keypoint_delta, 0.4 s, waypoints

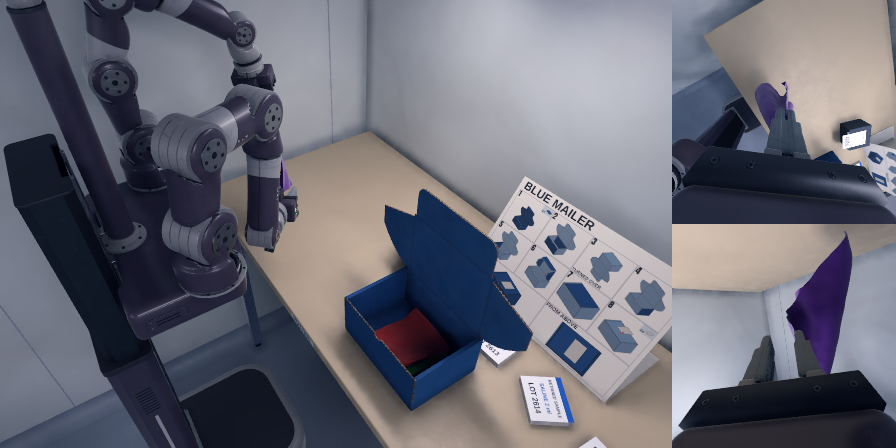R -148 756 994, 13 26 96, -99 5 12, 30. L -201 598 1130, 11 98 14, 99 -10 -9, 2. Base. Camera 951, -2 66 75, 100 3 0

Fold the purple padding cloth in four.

R500500500 L498500498492501503501500500 B500500500
